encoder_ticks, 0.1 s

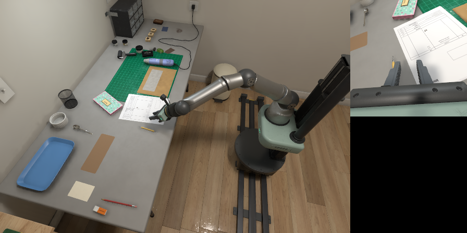R joints -17 53 22 59 109 -42 86, 809 290 74, 77 -8 -63, -23 -96 -16, 33. Torso joints 287. Base. Camera 534 947 973, 13 -60 -79, -97 -22 1
1858,2654,2303,2717,3287,1567,3027,33,287,0,0,2048

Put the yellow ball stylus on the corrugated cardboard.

1815,2704,2308,2644,3272,1532,2945,33,287,0,0,2048
